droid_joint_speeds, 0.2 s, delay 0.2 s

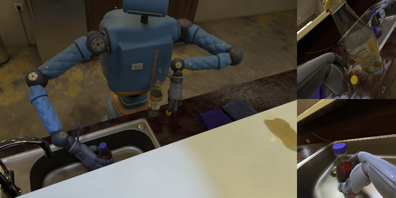R joints 31 71 -46 90 138 -34 -20, 509 -344 -23, -7 76 -64, 100 9 0, 49, tips 18 14 124, 26 79 125, 6 81 124, -15 77 121. L joints 98 31 -103 140 42 -83 94, 390 52 63, 0 0 -100, -94 35 0, 46, tips 17 -16 123, 26 -78 125, 6 -78 124, -13 -40 67. Torso joints 274. Camera 1040 -462 923, -61 35 -71, 41 91 10

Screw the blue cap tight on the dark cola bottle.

[0.12, 0.03, -0.13, 0.11, -0.26, 0.11, 0.23, 0.64, 0.000, 0.000, 0.000, 0.000, 0.000, 0.000, 0.000, 0.000, 0.000, 0.000, 0.005, 0.005, 0.00, 0.00, 0.00, 0.00, 0.00, 0.00, 0.00, 0.52, 0.000, 0.000, 0.000, 0.000, 0.000, 0.000, 0.000, 0.000, 0.000, 0.000, 0.000, 0.000, 0.000]
